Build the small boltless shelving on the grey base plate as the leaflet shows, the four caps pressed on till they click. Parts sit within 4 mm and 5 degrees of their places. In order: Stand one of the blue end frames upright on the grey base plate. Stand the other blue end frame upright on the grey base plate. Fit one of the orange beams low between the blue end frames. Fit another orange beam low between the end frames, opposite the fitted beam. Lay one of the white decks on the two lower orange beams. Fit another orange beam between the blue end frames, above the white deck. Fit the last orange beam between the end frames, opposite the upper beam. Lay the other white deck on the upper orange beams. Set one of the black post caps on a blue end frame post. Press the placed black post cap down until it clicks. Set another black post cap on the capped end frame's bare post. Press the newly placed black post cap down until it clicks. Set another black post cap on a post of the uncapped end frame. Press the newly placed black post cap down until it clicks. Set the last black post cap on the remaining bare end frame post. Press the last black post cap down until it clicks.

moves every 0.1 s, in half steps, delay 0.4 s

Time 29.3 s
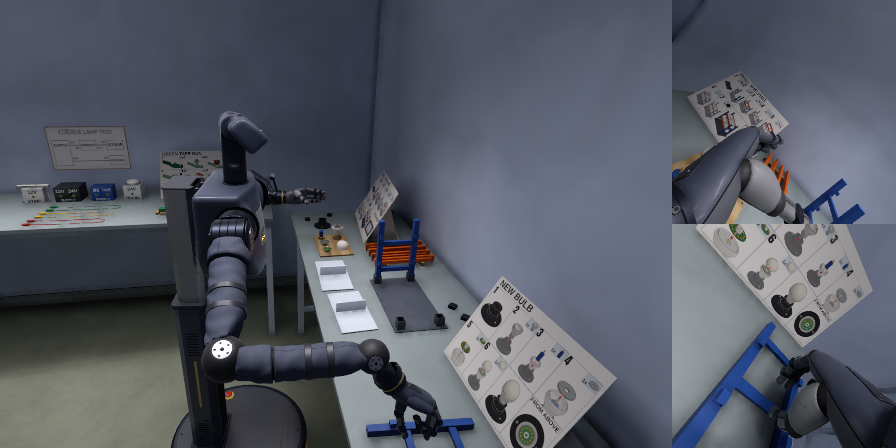C522 R544696418502597475600500509032t516523624i524570625m506570625r490540566l478539560e440647420 L477645676581505441441510420096t515512623i521394624m504394625r487393622l472396602e377679628

R499534496
R501542494
R501542494
R500536497500498500500
R499530498
R500522497
R500516500
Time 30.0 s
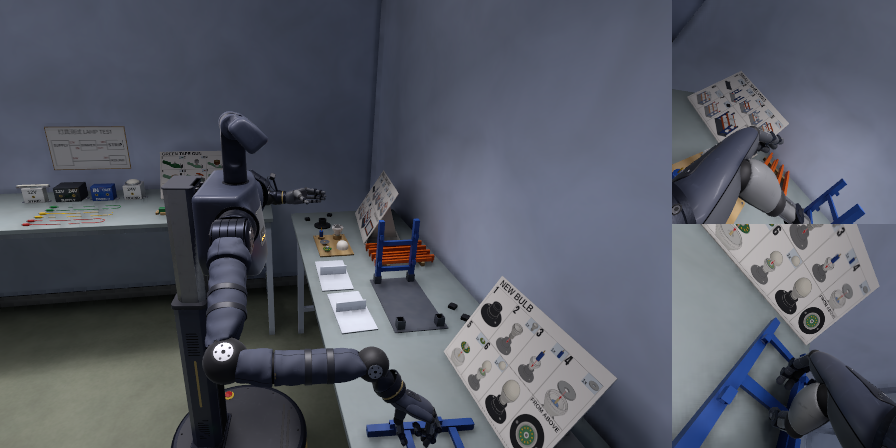C522 R545704417502597475600500509032t516523624i524570625m506570625r490540566l478539560e440651422 L477645676581505441441510420096t515512623i521394624m504394625r487393622l472396602e377679628

R500508500
hold
hold
hold
hold
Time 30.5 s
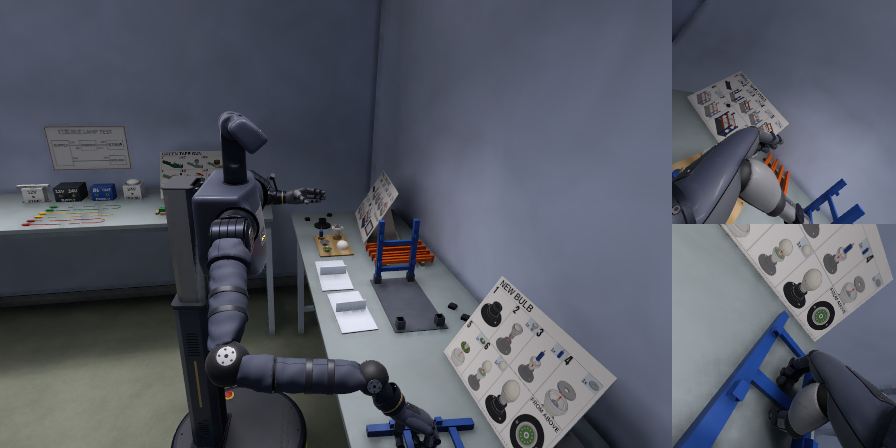C522 R545709417503597475599500510032t516523624i524570625m506570625r490540566l478539560e440653423 L476645676581505441441510420096t515512623i521394624m504394625r487393622l472396602e377679628

hold
R499500498i500501500
hold
Ri500501500
Ri500501501
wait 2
Rt499504500i500494500m500496500
hold
Rt500504500i500493499m500496500
Rt500504500i500493499m500496500
Ri500494500m500496500
Rt500503500m500496500
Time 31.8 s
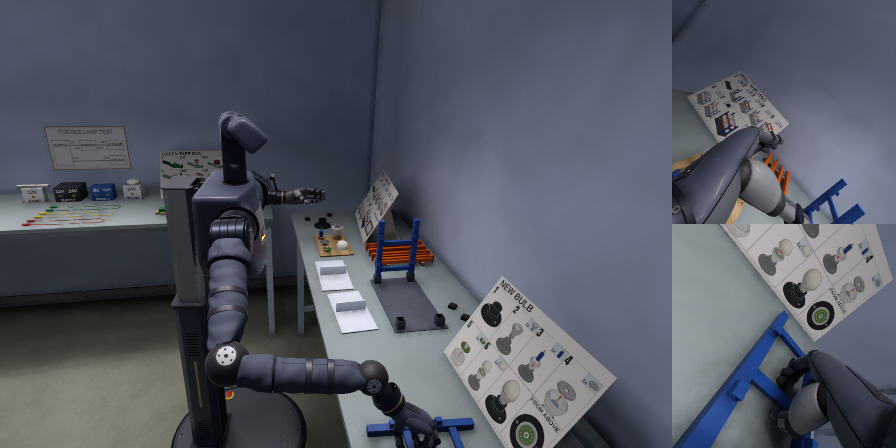C522 R545709416503597475599500510029t515525624i524568626m506568625r490540566l478539560e440653423 L476645676581505441441510420096t515512623i521394624m504394625r487393622l472396602e377679628

Rt500504500i500496500m500496500
Rt500499500i500499500m500496500
Rm500496500
Rm500496500
Rt501509498i499495498m500498498
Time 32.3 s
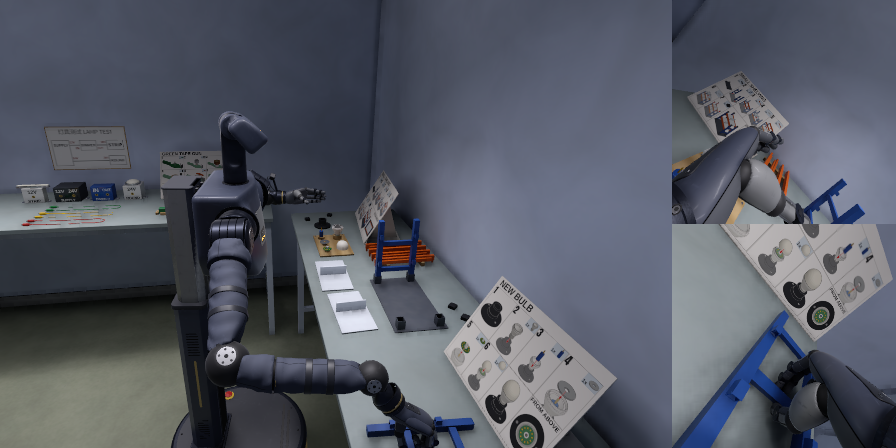C522 R545709416503597475599500510017t515529624i524560626m506562625r490540566l478539560e440653423 L476645676581505441441510420096t515512623i521394624m504394625r487393622l472396602e377679628

Rt502524493i498488496m500492496r500500497l501500498
Rt504536485i497482493m499486492
Rt504538482i496481491m499483491r500500497l501500497
Ri496480491r500500497
Rm499483491r500500497l501500498
Rt504530487i499483493m499486493r500500497l500500498
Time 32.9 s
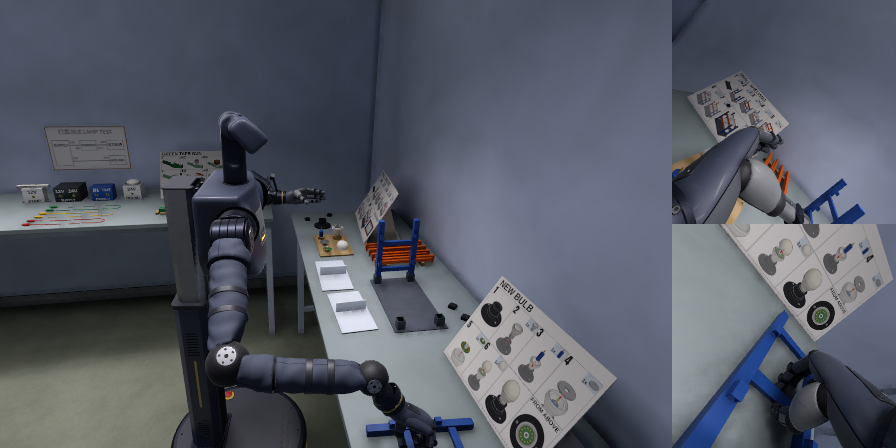C522 R545709416503597475599500510013t515531624i524558625m506559624r490540565l479539559e440653423 L476645676581505441441510420096t515512623i521394624m504394625r487393622l472396602e377679628

Rt503528489i497485494m500487494r500500497l500500498
Rt503527489m502488494l500500498
Rt503529488m499487494r500501497l500501498
Rt503527489m498488494l500501498
Rl500501498
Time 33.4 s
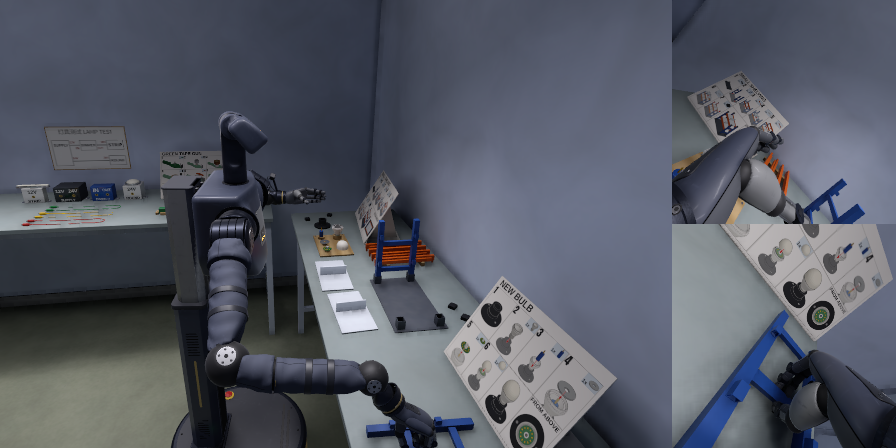C522 R545709416503597475599500510012t515531624i524558625m505558624r490540561l479539555e440653423 L477645676581505441441510420096t515512623i521394624m504394625r487393622l472396602e377679628

Rr499501499
hold
hold
R500502500t503527490r500501499l500501499
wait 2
Rm500488495r500501500l502497503
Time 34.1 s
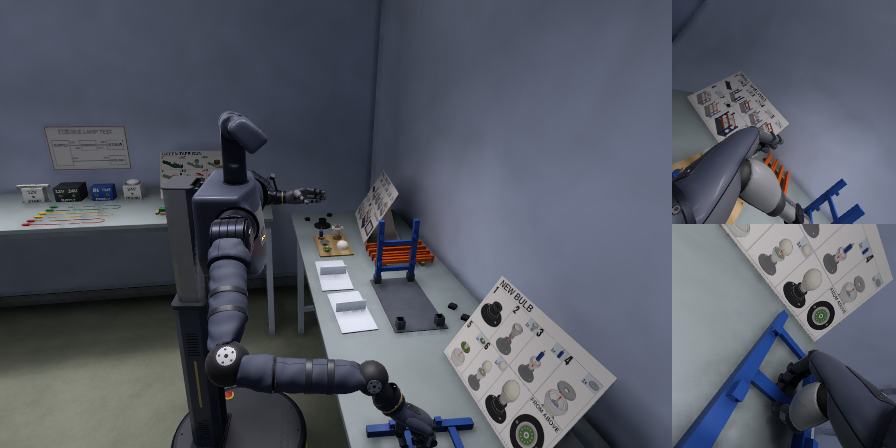C522 R545709416503597475599500510012t515531624i523558625m505558624r490542556l478542551e440653423 L476645676581505441441510420096t515512623i521394624m504394625r487393622l472396602e377679628

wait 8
R500484500
R500464500
R502442499
R500432500
R501434502
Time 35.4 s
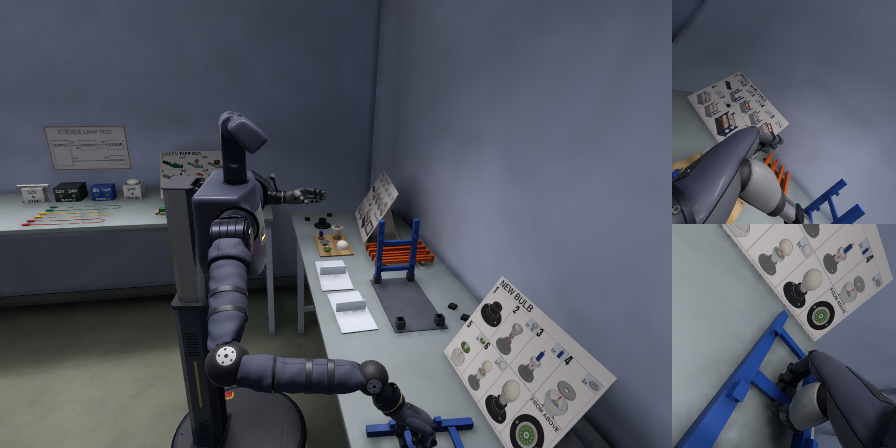C522 R544708417502597475599500510012t515531624i523558625m506558625r490543557l479539554e440653423 L477645676581505441441510420096t515512623i521394624m504394625r487393622l472396602e377679628

R501446502
R500462500
R500476500
hold
hold
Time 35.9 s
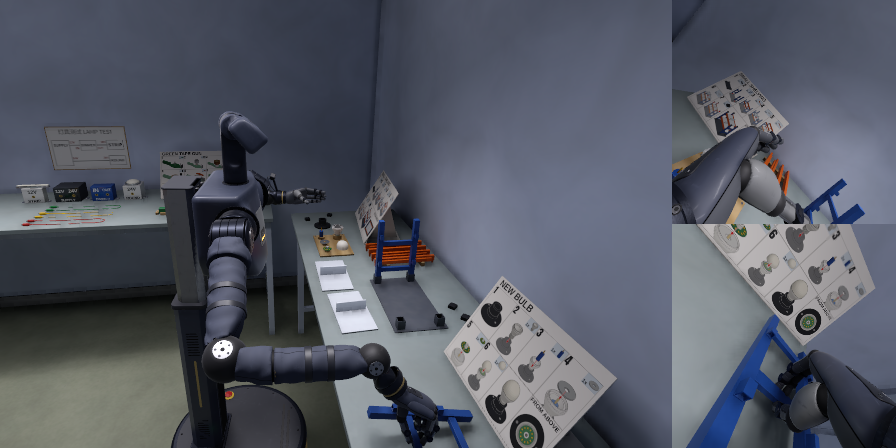C522 R545693416502597475599500510012t514532624i523559626m506560626r490543557l479539554e440645419 L477645676581505441441510420096t515512623i521394624m504394625r487393622l472396602e377679628

hold
hold
hold
R489482491496498501500
R478464479492494503500
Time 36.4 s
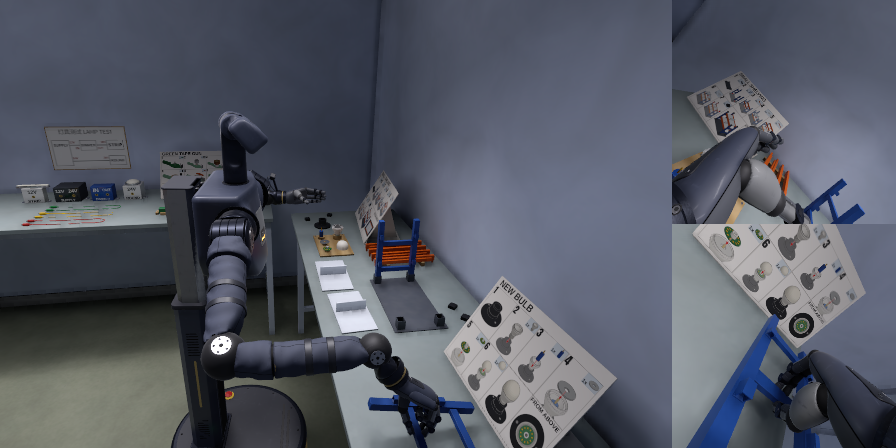C522 R545690416502597475599501510012t513532624i523559626m506560626r490543557l479539554e440644419 L477645676581505441441510420096t515512623i521394624m504394625r487393622l472396602e377679628

R465444468487490506500
R455430461484488512500
R451422456480488514500e472462488
R450422454480486514500
R446422452480486514500
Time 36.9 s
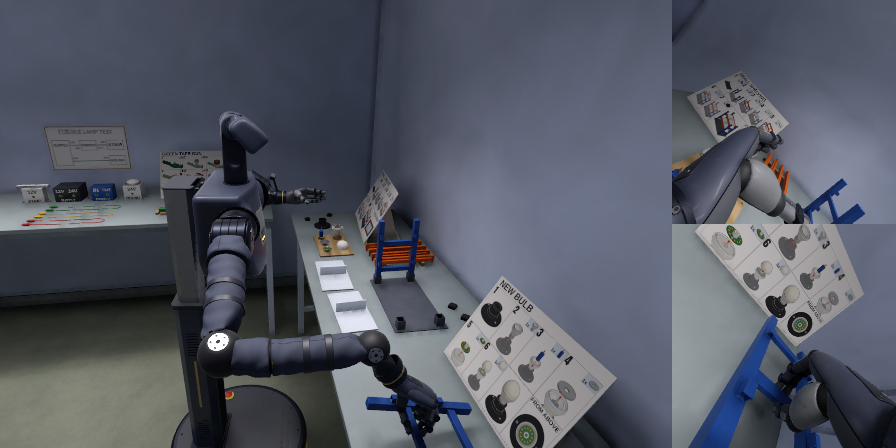C522 R541686413501596471599503513012t513532624i524559626m506560626r490543557l479539554e437636415 L477645676581505441441510420096t515512623i521394624m504394625r487393622l472396602e377679628

R446420452479486515500
R445420451479486515500
R445420451479486515500
R445422451480488517500
R442426450480488517500
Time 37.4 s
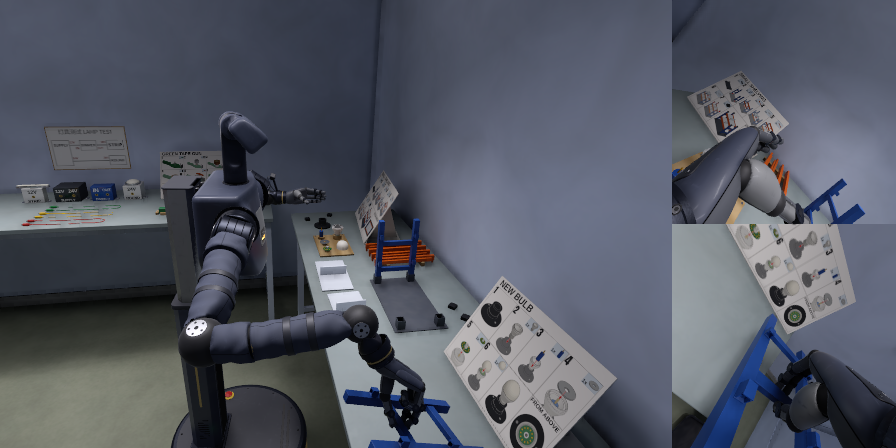C522 R526662398494587451595521525012t513533624i524559626m506561626r490543557l479539554e431633414 L477645676581505441441510420096t515512623i521394624m504394625r487393622l472396602e377679628

R438428451479488515500
R434432452480488517500
R428434451478488518500
R425440453478488518500
R419446455478490518500
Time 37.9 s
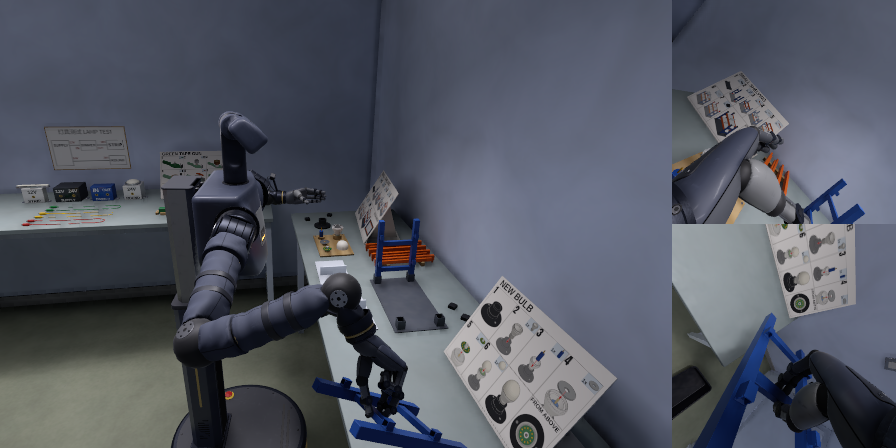C522 R513643385490576436588537531012t513533624i524559626m506561627r490543557l479539554e429633414 L477645676581505441441510420096t515512623i521394624m504394625r487393622l472396602e377679628

R414452455478492518500
R410462456480492517500
R405468457481492518500e475516506
R401476460481494518500e469520508
R398482464480496517500e467526512
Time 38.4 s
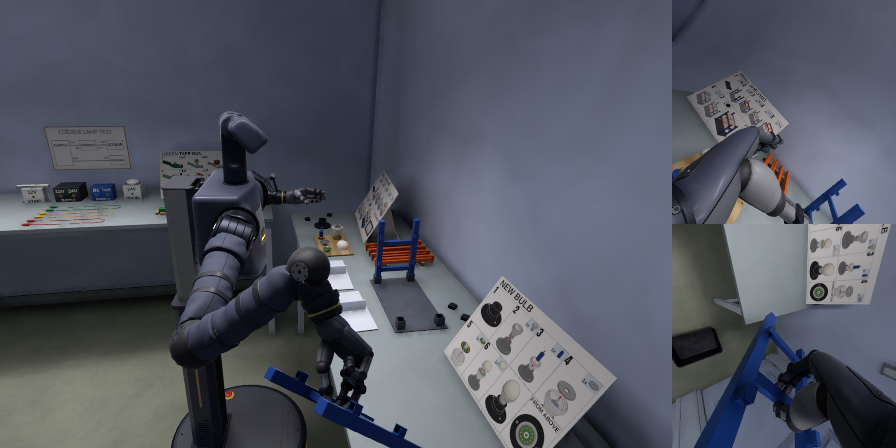C522 R492626372487560421576557531012t513533624i524559626m506561627r490543557l479539554e426635415 L477645676581505441441510420096t515512623i521394624m504394625r487393622l472396602e377679628

R395492467483498517500
R395498469483498517500
R398506474484500516500
R405510477485500513500
R421510482488500511500
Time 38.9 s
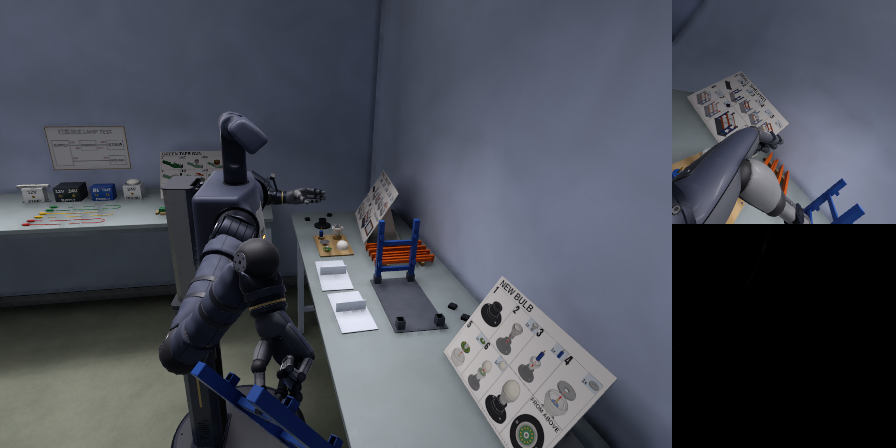C522 R466618360485542410564573523012t513533624i524559626m506561627r490543557l479539554e418641417 L477645676581505441441510420096t515512623i521394624m504394625r487393622l472396602e377679628

R440508489491502509500
R462504495495502506500
R478502496495502503500
hold
R498500501500500500500
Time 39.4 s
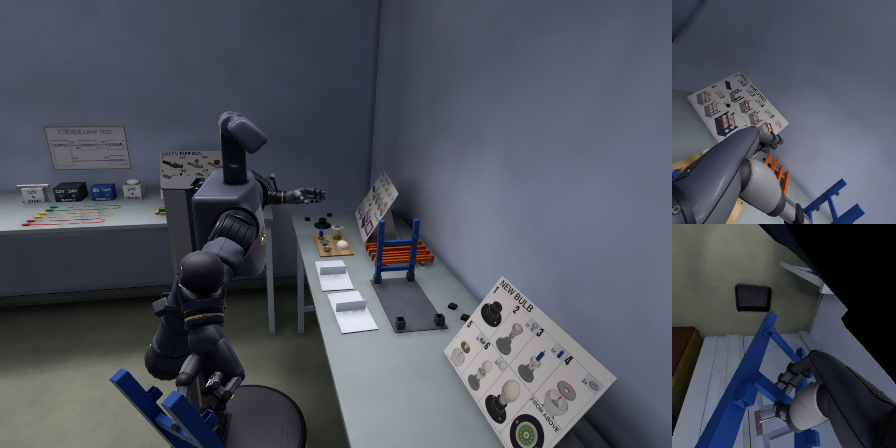C522 R441620353482528406554583514012t513533624i524559626m506561627r490543557l479539554e408649423 L476645676581505441441510420096t515512623i521394624m504394625r487393622l472396602e377679628

hold
hold
hold
hold
hold
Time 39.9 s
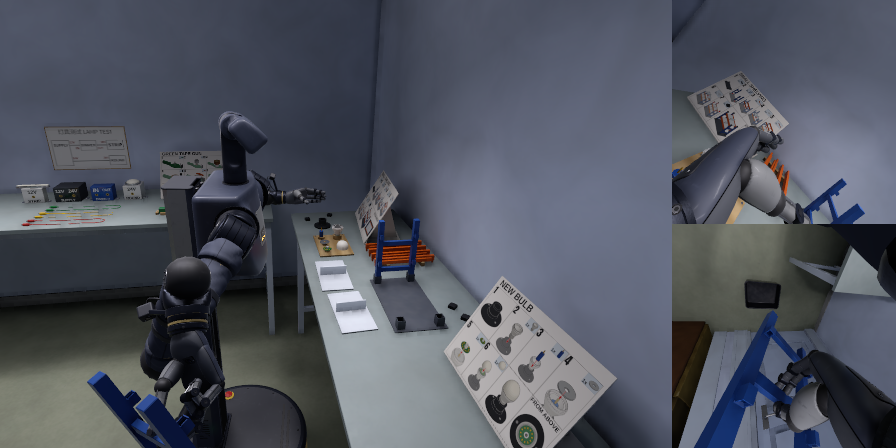C522 R437621352481525405552584512012t513533624i524559626m506561627r490543557l479539554e407650424 L477645676581505441441510420096t515512623i521394624m504394625r487393622l472396602e377679628

R500496503
hold
hold
hold
B498500502
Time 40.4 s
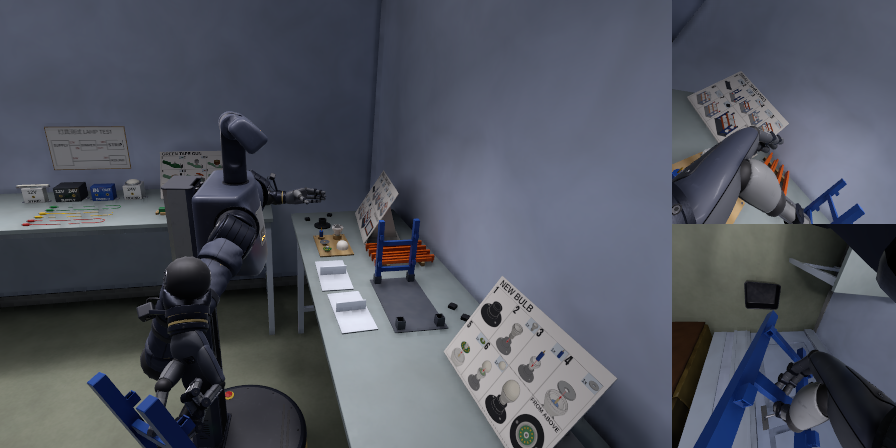C522 R437621352481525405552584512012t513533624i524559626m506561627r490543557l479539554e407650424 L477645676581505441441510420096t515512623i521394624m504394625r487393622l472396602e377679628

B491500507
B482500515
B473499523
R492496503 L490498503 B464499529
R497496502 B455499534
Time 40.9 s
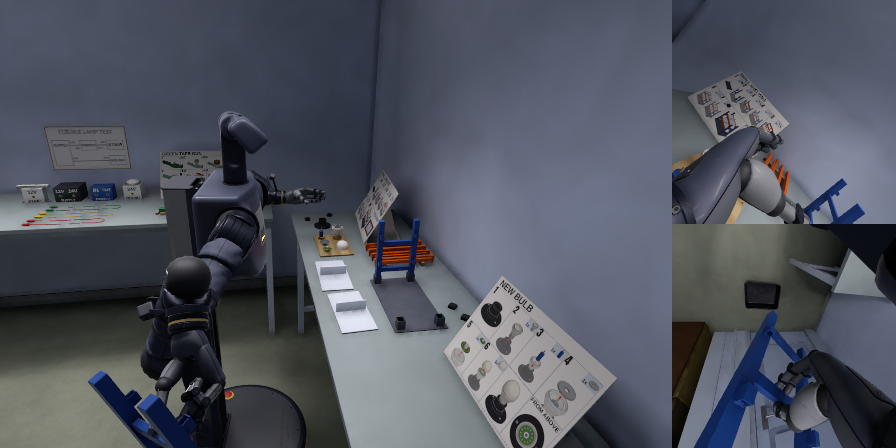C522 R438620353482525405552585512012t513533624i524559626m506561627r490543557l479539554e406650424 L475645676581506442442510419096t515512623i521394624m504394625r487393622l472396602e375679628

B449498540
R497498500 B443498547
B439497549
L497500500 B435497551
B433497553
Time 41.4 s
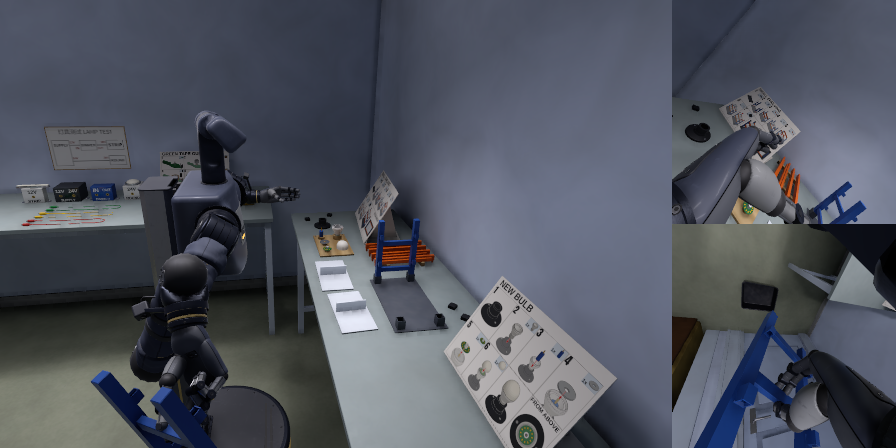C522 R440620355493525403550584518012t513533624i524559626m506561627r490543557l479539554e400650422 L437645681588505452452510413096t515512623i521394624m504394625r487393622l472396602e345679621

B432497553
R500500500 B433496554
B435497552
B439497547
B443497544
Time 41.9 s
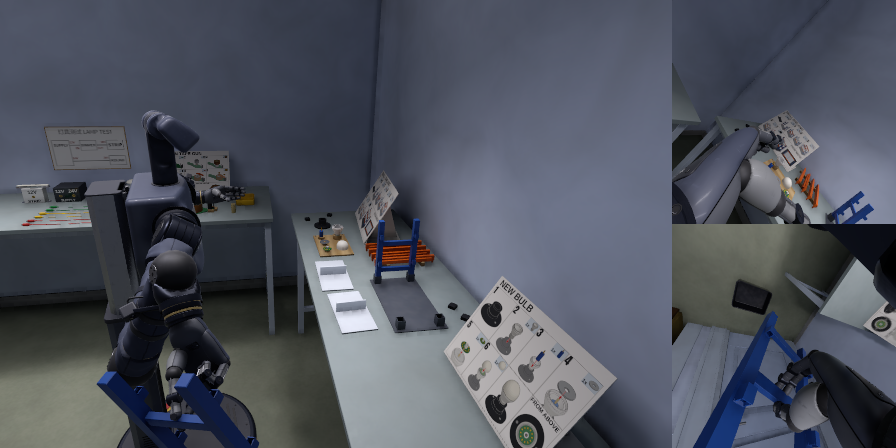C522 R442620360512525404546584528012t513533624i524559626m506561626r490543557l479539554e390650417 L375645678595505470470510405096t515512623i521394624m504394625r487393622l472396602e296679601

B449497541
R501498502 B456498534
B464499527
L505502504 B472499521
R501498502 B481499515
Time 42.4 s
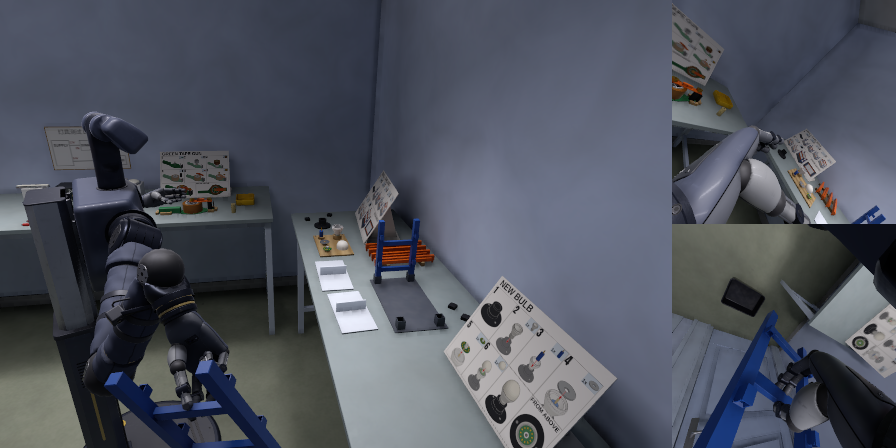C522 R444620365531525408540584537012t513533624i524559626m506561626r490543557l479539554e383650412 L314645664599505490490510401096t515512623i521394624m504394625r487393622l472396602e256679575

L505502504 B490499507
B500499503
B509499506
B517500513
R503498505 B525500521
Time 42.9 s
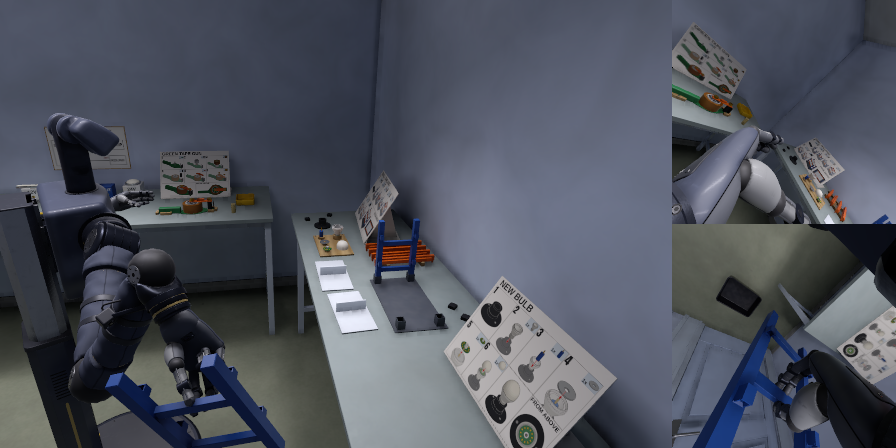C522 R443620365537525410537584539012t513533624i524559626m506561626r490543557l479539554e379650408 L297645656600505496495510401096t515512623i521394624m504394625r487393622l472396602e241679562

R503498505 L501502504 B532500526
B539501530
R502498506 B546501535
B552502537
R502496506 L501502504 B557502540
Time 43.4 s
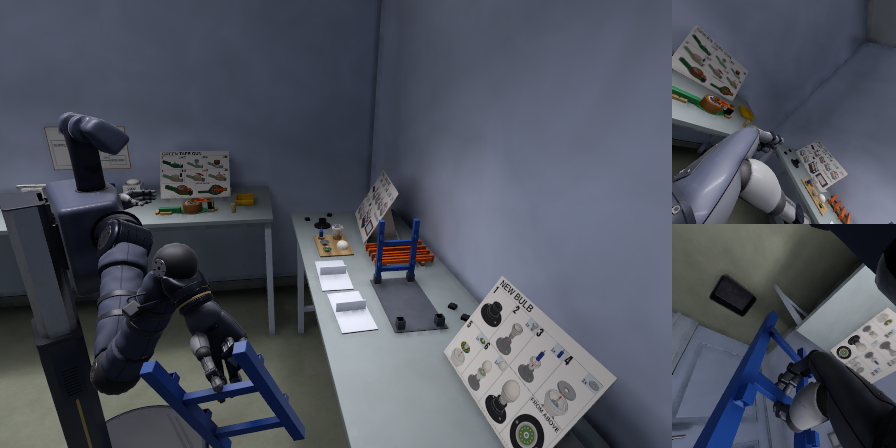C522 R458620377540525412536584540012t513533624i524559626m506561626r490543557l479539554e392650418 L300645662600505500499510400096t515512623i521394624m504394625r487393622l472396602e248679566

B561503543
B565503544
B567503545
B569503545
R500498503 L498500501 B570504547
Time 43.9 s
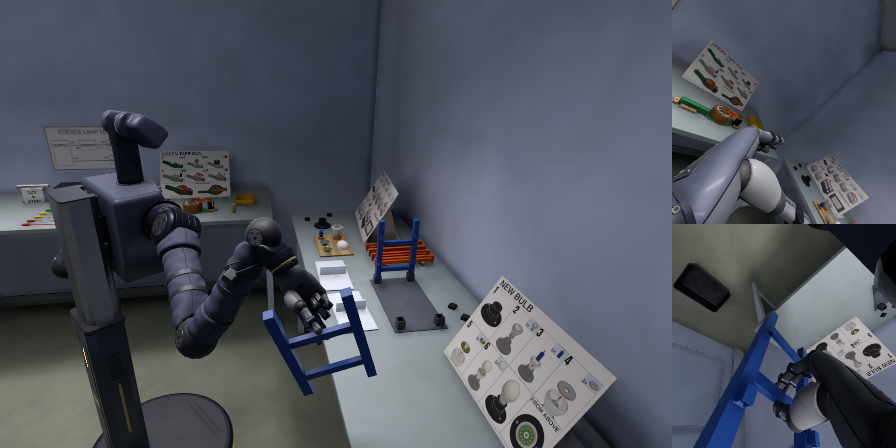C522 R502620424553525419529584545012t513533624i524559626m506561626r490543557l479539554e427650449 L302645680599505515515510402096t515512623i521394624m504394625r487393622l472396602e263679576

B569504546
B568504543
B566503540
B563503539
B558503537
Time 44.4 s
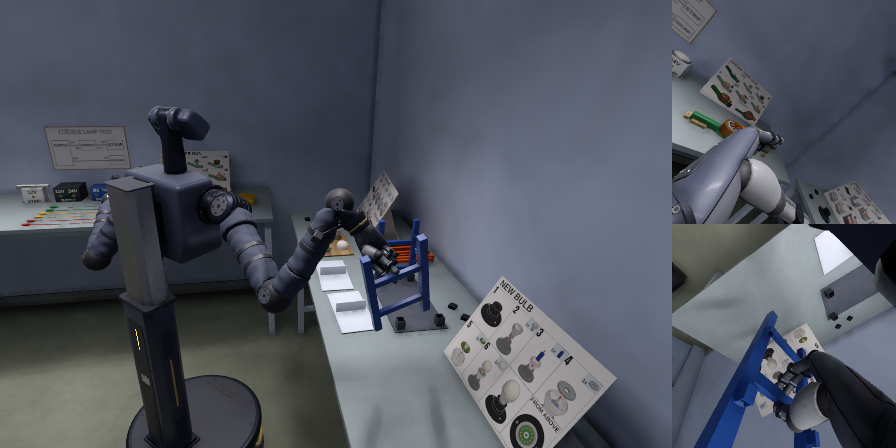C522 R544621485567525430520584550012t513533624i524559626m506561626r490543557l479539554e465650496 L301645702594506533532510406096t515512623i521394624m504394625r487393622l472396602e282679591

B553503534
B548502529
R495496496 B542502524
B534501520
L499500498 B527501516
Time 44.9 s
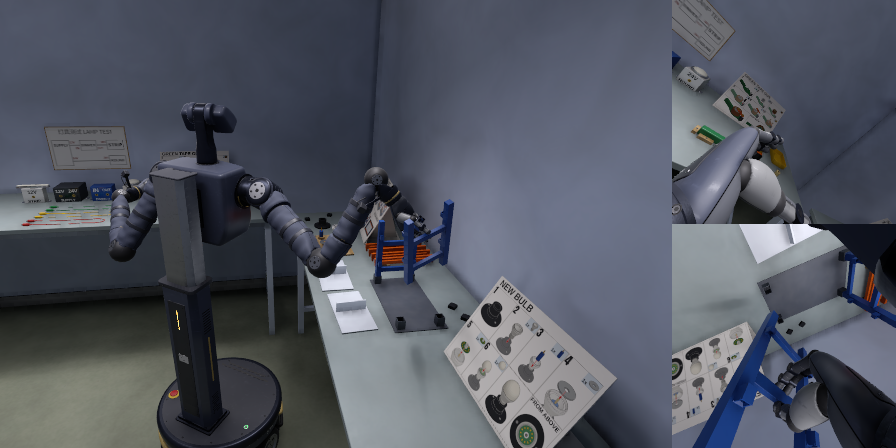C522 R569620537576525440513584552012t513533624i524559626m506561626r490543557l479539554e491650542 L298645718589506545545510411096t515512623i521394624m504394625r487393622l472396602e295679608

R494498492 B519501511
R495498493 B511501507
hold
hold
R498496497
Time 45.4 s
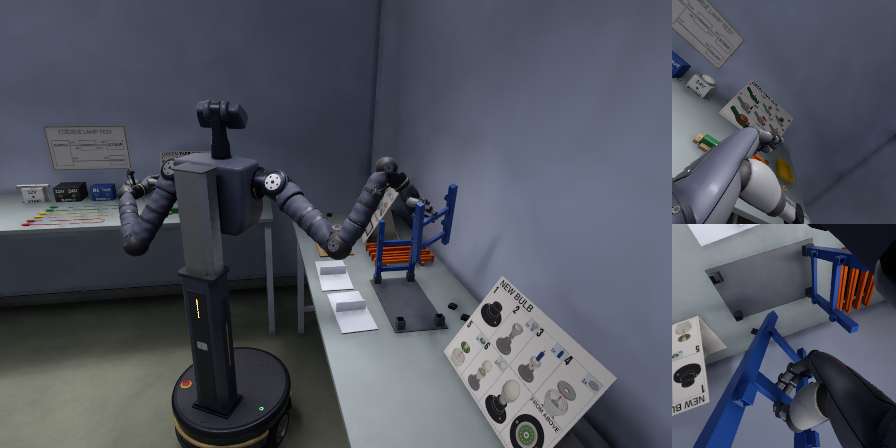C522 R579620568580525446509585553012t513533624i524559626m506561626r490543557l479539554e502650567 L297645729585506552551510415096t515512623i521394624m504394625r487393622l472396602e302679618

hold
hold
hold
hold
hold
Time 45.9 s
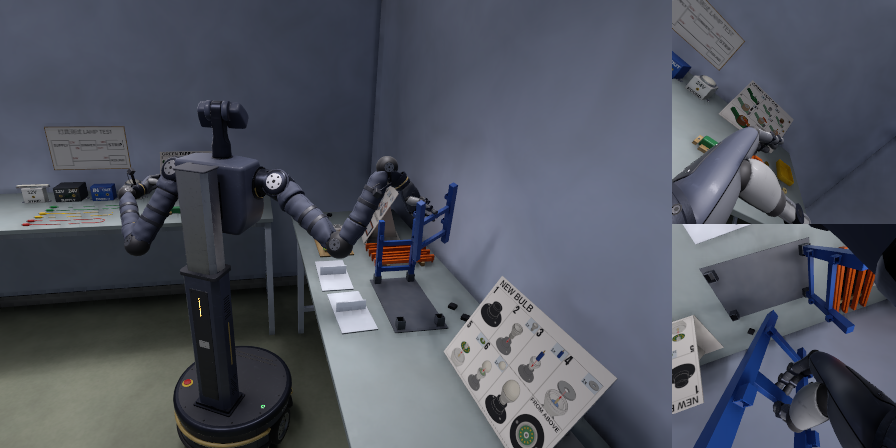C522 R579620568580525446509584553012t513533624i524559626m506561626r490543557l479539554e502650568 L296645729585505552551510415096t515512623i521394624m504394625r487393622l472396602e302679619

hold
hold
R496510488494504499500 B500500500
R493524473490508500500
R489540457486512500500
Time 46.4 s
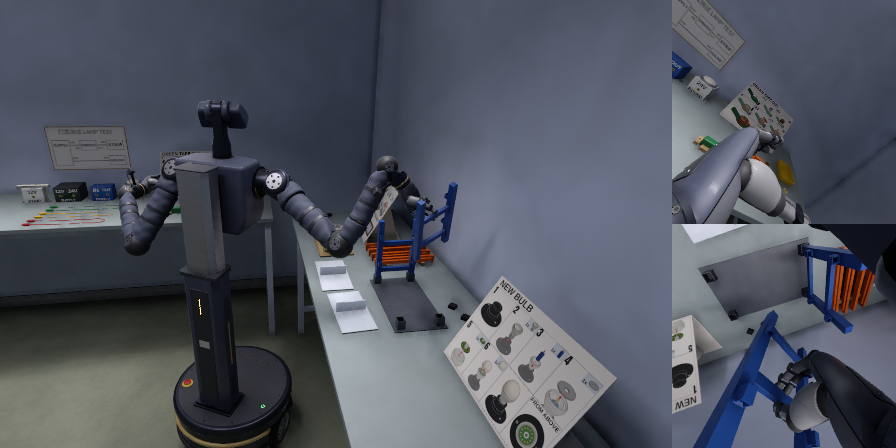C522 R580620569580525446509584553012t513533624i524559626m506561626r490543557l479539554e502650568 L296645729585505552552510415096t515512623i521394624m504394625r487393622l472396602e302679619

R486552446482516503500
R483560438479520508500
R483560438478522511500
R483556441481522511500
R484548450483520510500
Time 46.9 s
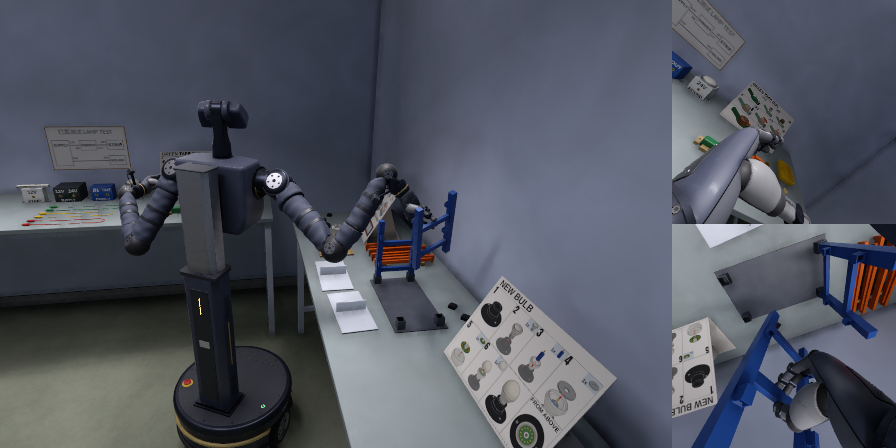C522 R578629559575519437513590542012t513533624i524559626m506561626r490543557l479539554e495655564 L296645729585505552552510415096t515512623i521394624m504394625r487393622l472396602e302679619

R488538462485520510500
R491530474488522511500
R494528485491520509500
R496530491495516506500
R497536495498510504500
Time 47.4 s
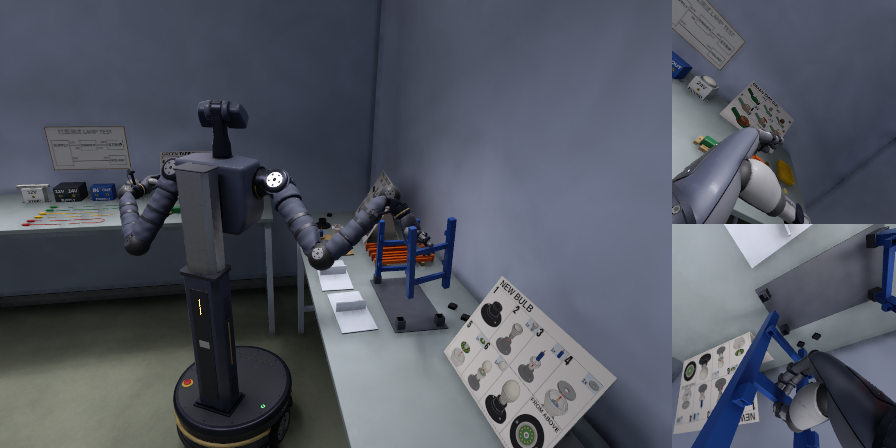C522 R573643544558513420510597523012t513533624i524559626m506561626r490543557l479539554e486658559 L296645729585505552552510415096t515512623i521394624m504394625r487393622l472396602e302679619

R499538498498506501500
R498530501500502500500
R498518501
hold
hold
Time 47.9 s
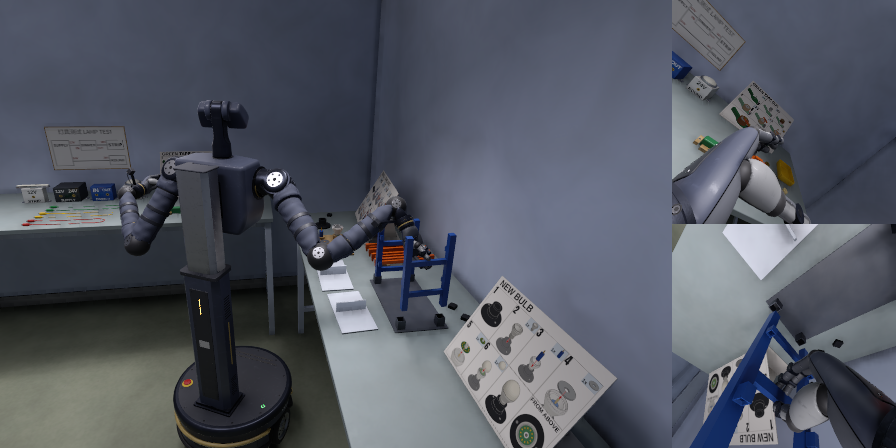C522 R572654541546512412507598517012t513533624i524559626m506561626r490543557l479539554e486658560 L296645729585505552552510415096t515512623i521394624m504394625r487393622l472396602e302679619

hold
hold
hold
R498504501497500502500
R497510500495502503500
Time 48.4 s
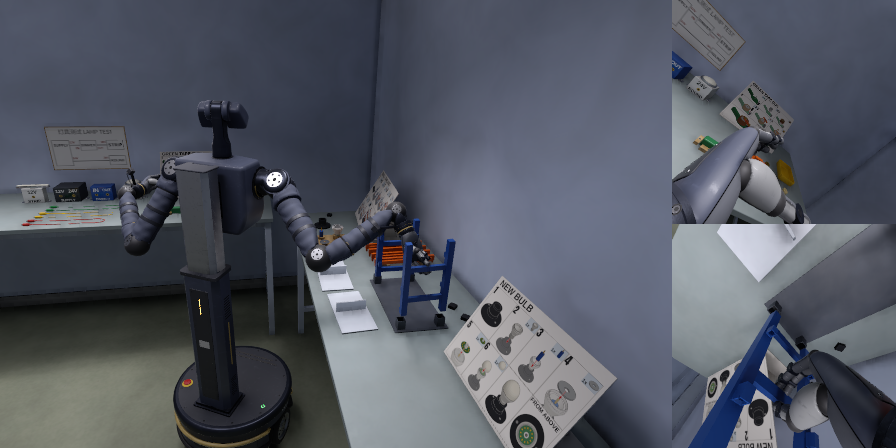C522 R572656541547512412507598517012t513533624i524559626m506561626r490543557l479539554e485659560 L296645729585505552552510415096t515512623i521394624m504394625r487393622l472396602e302679619

R497510500495502503500
R497506500
R498502501498500501500
R498498501
hold
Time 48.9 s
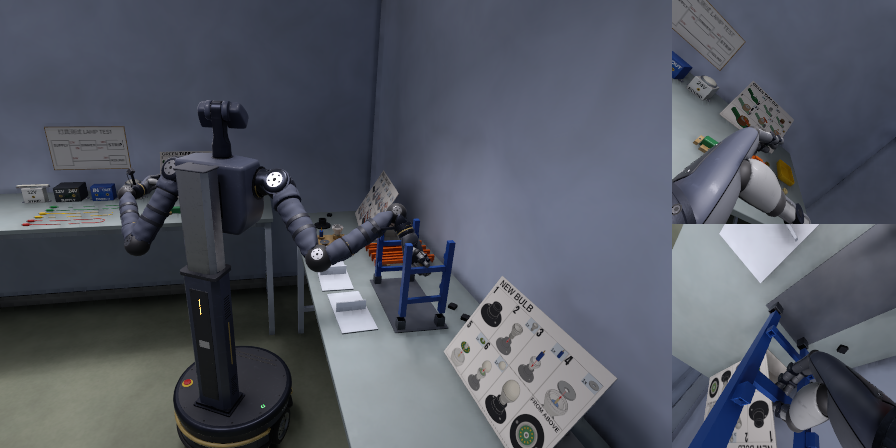C522 R572657541546511412505599514012t513533624i524559626m506561626r490543557l479539554e485659559 L296645729585505552552510415096t515512623i521394624m504394625r487393622l472396602e302679619

hold
hold
R498506501
R498514501497502500500
R498516501
R500512500
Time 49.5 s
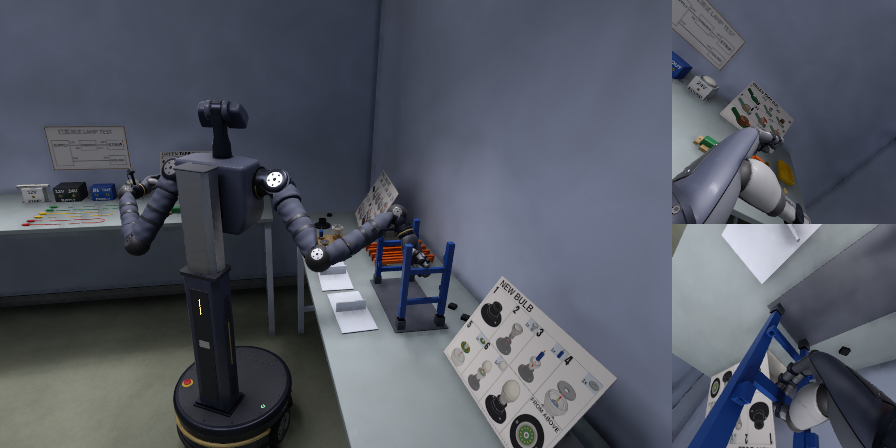C522 R571658541546510412505599514012t513533624i524559626m506561626r490543557l479538554e485659559 L296645729585505552552510415096t515512623i521394624m504394625r487393622l472396602e302679619

hold
hold
R498498501
hold
R498498501
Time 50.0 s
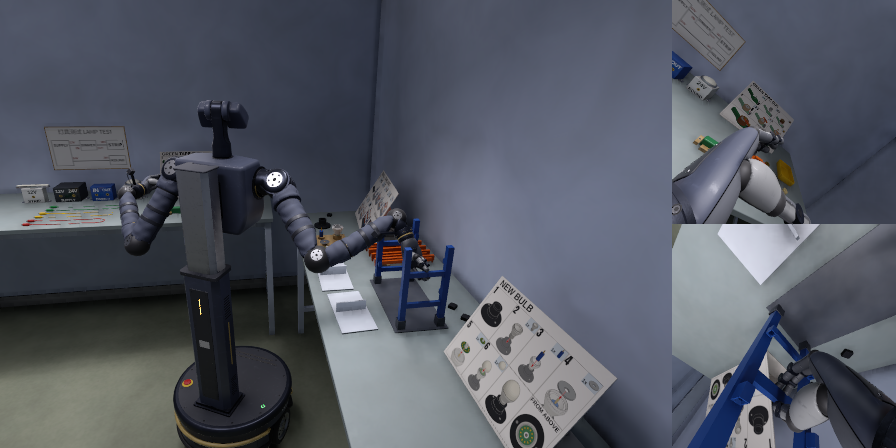C522 R572661541545509411505599512012t513533624i524559626m506561626r490543557l479539554e484660560 L296645729585505552552510415096t515512623i521394624m504394625r487393622l472396602e302679619

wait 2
R498508501
R498518501
R497524500
R498522501
R500516500
R500510500
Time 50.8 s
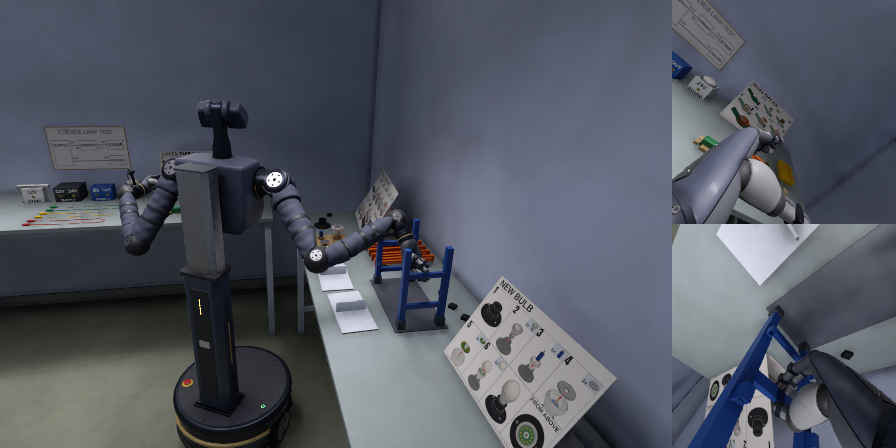C522 R571664541545509411505599513012t513533624i524559626m506561626r490543557l479539554e483661560 L296645729585505552552510415096t515512623i521394624m504394625r487393622l472396602e302679619

hold
R498500501
hold
hold
hold
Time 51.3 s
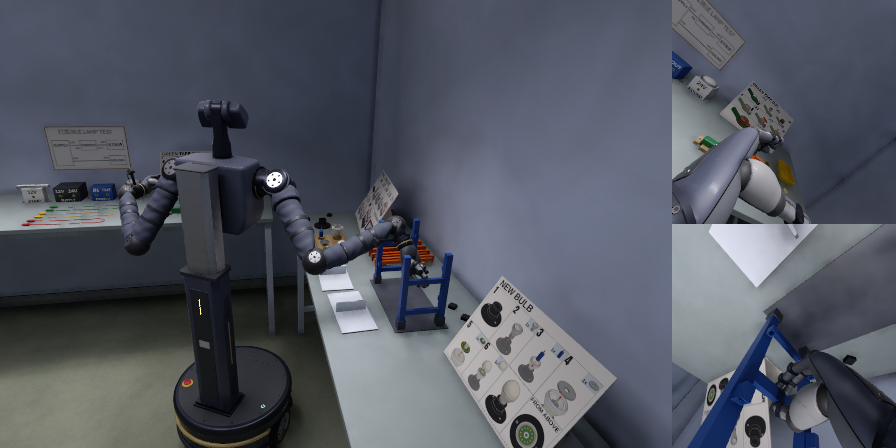C522 R571668541545509411505599513013t513532624i524559626m506561626r490543557l479538554e481663560 L296645729585505552552510415096t515512623i521394624m504394625r487393622l472396602e302679619

Rt502513496i499492497m500493497l500500501
Rt500501500i500499500m500499500l500500501
Rt500499500i500502500m500501500l501500500
Rt500497500i500503500m500503500l501500500
Rt500497499i499503499m500504499
Rt501492500i500509500m500508499r500499502l500500501
Ri500509500r500498504l500500503
Rt501495501i500506500r500499503
Rr500497504
Rt501500500r500498504l500500502
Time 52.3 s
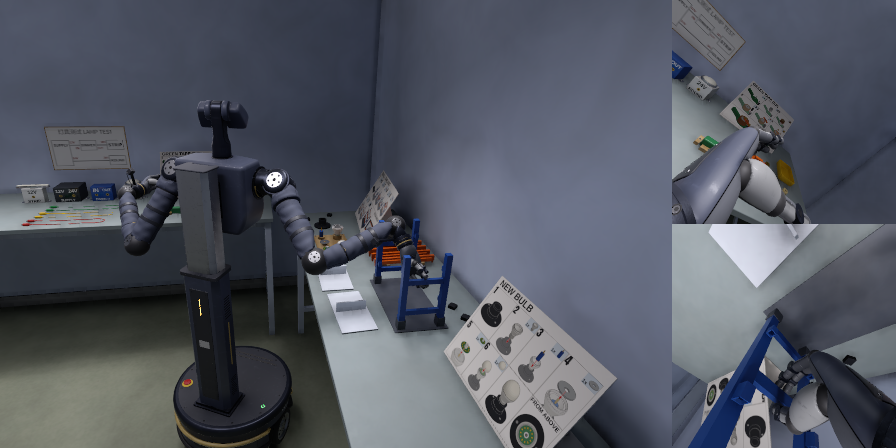C522 R571668541545509411505599513022t513528624i523564625m506566626r490542557l479538554e482663560 L296645729585505552552510415096t515512623i521394624m504394625r487393622l472396602e302679619

hold
Rm500499500r500500502
R494500509r500500502l500501501
R487496526
R486486542505498497500r500501501l500501501
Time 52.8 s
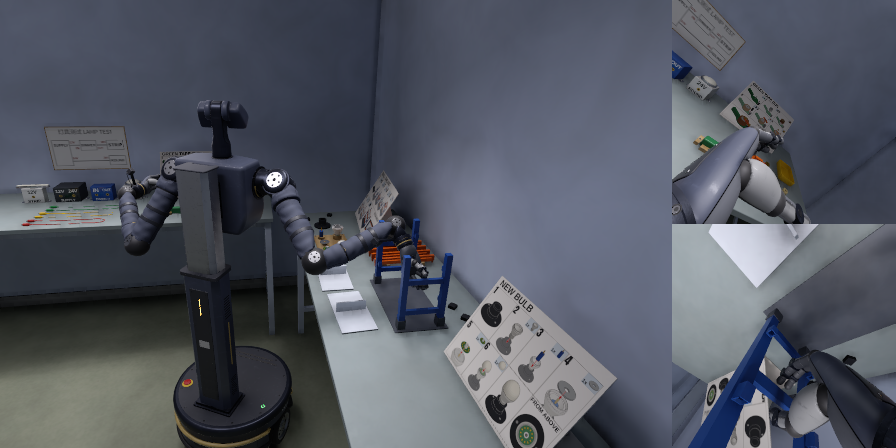C522 R571668541545509411505599513032t515523624i523570625m506571626r490539563l479538558e482663560 L296645729585505552552510415096t515512623i521394624m504394625r487393622l472396602e302679619

R489474550513494494500r500501501
R495462555520490490500
R501450563525486487500
R500446566528484485500
R500446566528484485500
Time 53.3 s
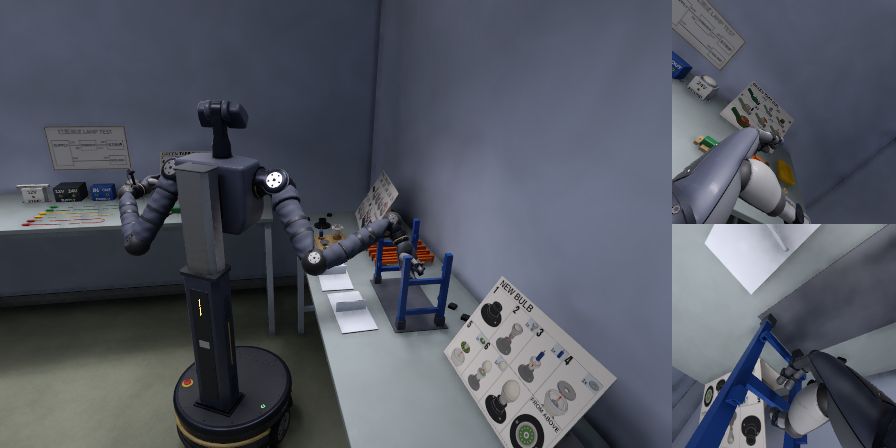C522 R568664551548513413508598519032t515523624i523570625m506570626r490540565l478539559e481664561 L296645729585505552552510415096t515512623i521394624m504394625r487393622l472396602e302679619

R499446564527484483500
R498448563529486482500e524512534
R498452563530486484500
R498452563530486484500
R495454562530486484500
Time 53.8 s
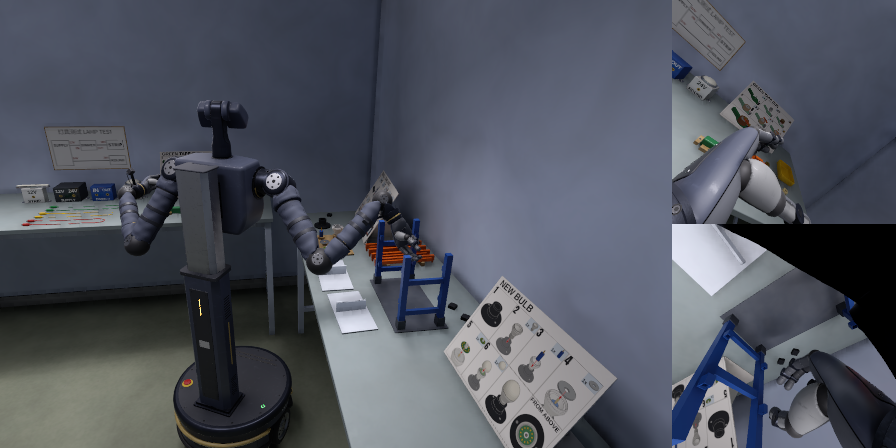C522 R569651568562525426516589543032t515523624i523570625m506570626r490540566l478539559e486666567 L296645729585505552552510415096t515512623i521394624m504394625r487393622l472396602e302679619

R492456562530488484500
R492458562528488485500e519502526
R492464565528488485500e511494505
R489474571529488489500e505490489
R488484580528486495500e508494501
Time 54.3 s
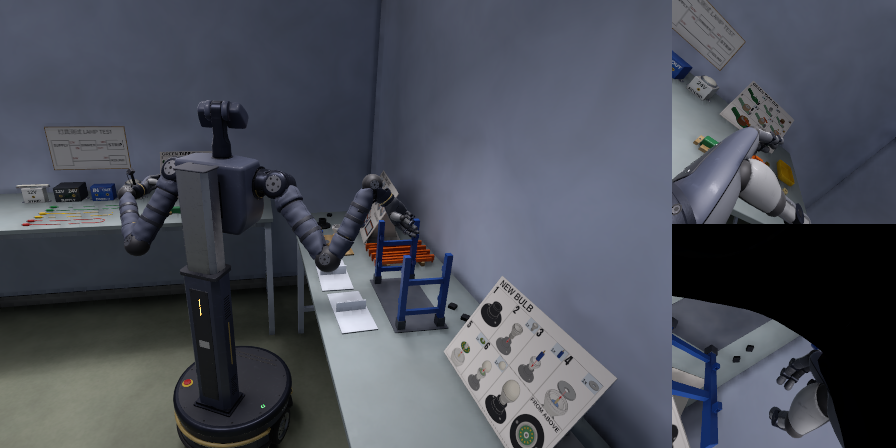C522 R568637587576534445521567571032t515523624i523570625m506570626r490540566l478539559e493668577 L296645729585505552552510415096t515512623i521394624m504394625r487393622l472396602e302679619

R488496590524486500500e512498516
R488512597519488506500e511492505
R489528599515488514500e513488501
R489538594511488519500
R491544590510490520500
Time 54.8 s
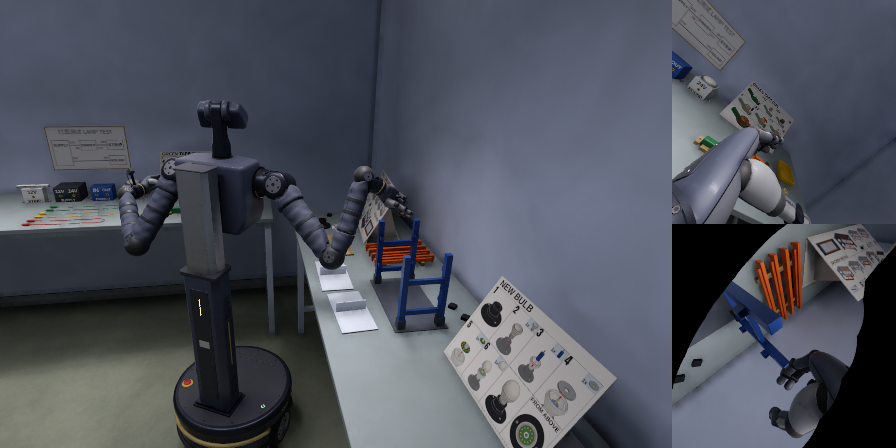C522 R565633608584540462516547587032t515523624i523570625m506570626r490540566l478539559e496667579 L296645729585505552552510415096t515512623i521394624m504394625r487393622l472396602e302679619

R492550589509490523500
R497556588509492526500
R500558586510492527500
R505560583510494527500
R508562580511496529500
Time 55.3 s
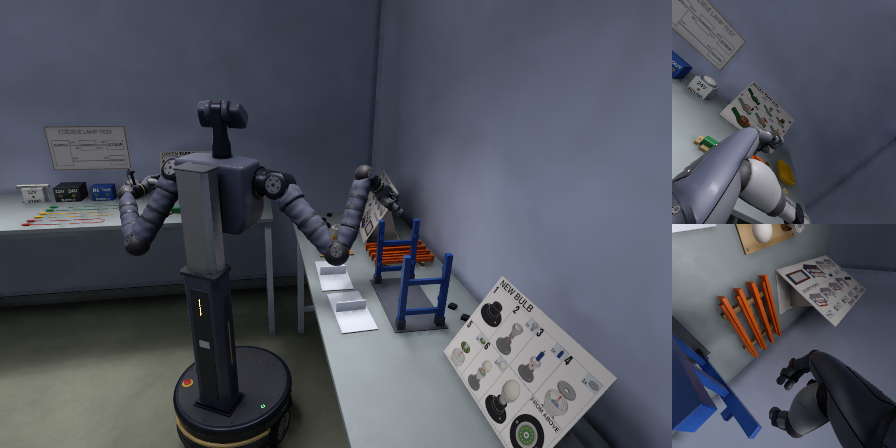C522 R562644634578557475501539592032t515523624i523570625m506570626r490540566l478539559e501665583 L296645729585505552552510415096t515512623i521394624m504394625r487393622l472396602e302679619

R511566578514496530500
R515568576515498531500
R518570573516498533500
R521572571518500532500
R522572568518500532500e502516558
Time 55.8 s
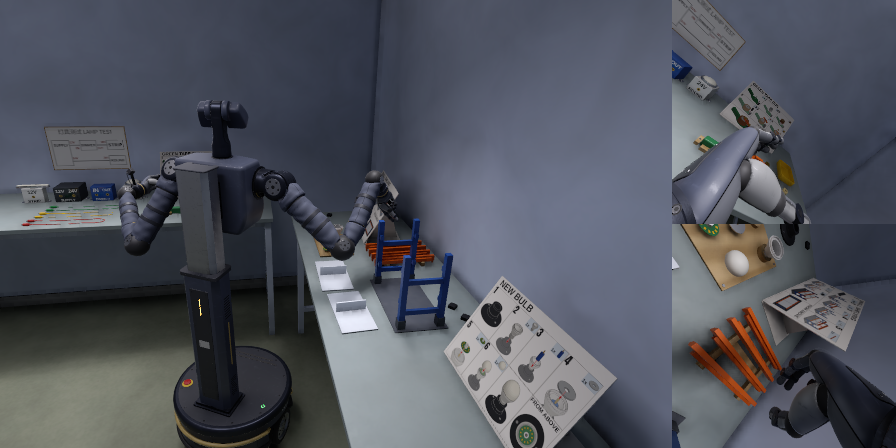C522 R563664660558580486486527595032t515523624i523570625m506570626r490540566l478539559e506664592 L296645729585505552552510415096t515512623i521394624m504394625r487393622l472396602e302679619

R521568564516500530500
R518560556514500527500
R514548544511502522500
R510534532508500514500
R505522521506500508500
